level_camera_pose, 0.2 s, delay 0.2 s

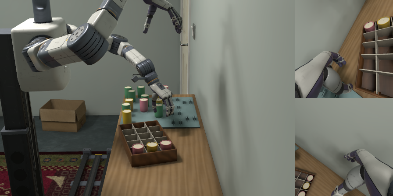R 47 236 1357, 0 100 0, 100 0 6, 96, tips 15 -12 123, 21 106 124, 4 106 125, -13 107 122, -28 104 102. L 53 673 1644, 0 100 0, -78 0 62, 60, tips 15 -9 124, 24 -84 125, 6 -84 125, -10 -40 66, -21 -39 60. Base. Camera 786, -1 34 94, 100 2 0
R512559589500600500600500506096t500500500i500500500m500500500r500500500l500500500 L513668661500600500422500562060t500500500i500500500m500500500r500500500l500500500 B500500500

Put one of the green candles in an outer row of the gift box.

L512669689500600500412500547060
